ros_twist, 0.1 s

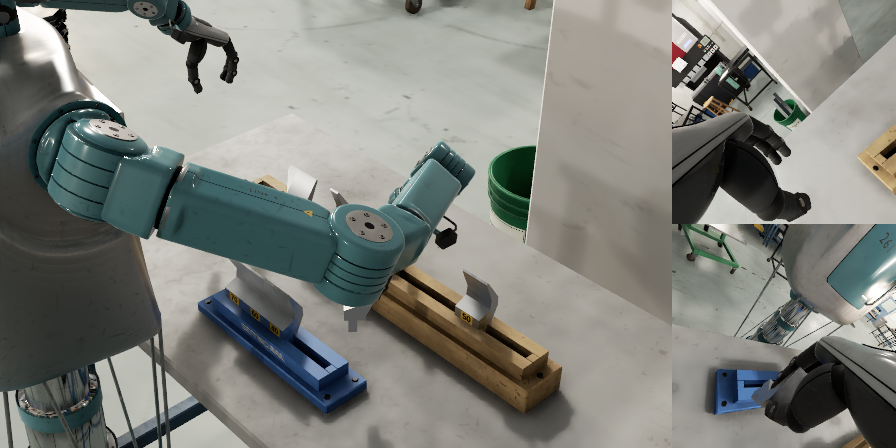R 405 -235 166, 0 1 -100, -82 57 0, 11, tips 15 32 124, 21 57 125, 4 58 125. L 486 356 243, 0 1 -100, -99 -12 0, 50, tips 15 -14 124, 21 -79 125, 4 -79 125. Base. Camera -308 -1203 1111, 47 68 -57, 82 -57 -1

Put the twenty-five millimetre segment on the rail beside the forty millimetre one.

right_twist: {linear: {x: -0.078, y: 0.141, z: -0.041}, angular: {x: -0.02, y: 0.02, z: 1.60}}
right_gripper: {position: 0.000}
right_thumb: {thumb_x: 0.000, thumb_y: 0.000, thumb_z: 0.000}
right_index: {index_x: 0.000, index_y: 0.000, index_z: 0.000}
right_middle: {middle_x: 0.000, middle_y: 0.000, middle_z: 0.000}
left_twist: {linear: {x: 0.000, y: 0.000, z: 0.000}, angular: {x: 0.00, y: 0.00, z: 0.00}}
left_gripper: {position: 0.050}
left_thumb: {thumb_x: 0.000, thumb_y: 0.000, thumb_z: 0.000}
left_index: {index_x: 0.000, index_y: 0.000, index_z: 0.000}
left_middle: {middle_x: 0.000, middle_y: 0.000, middle_z: 0.000}
cmd_vel: {linear: {x: 0.000, y: 0.000}, angular: {z: 0.00}}
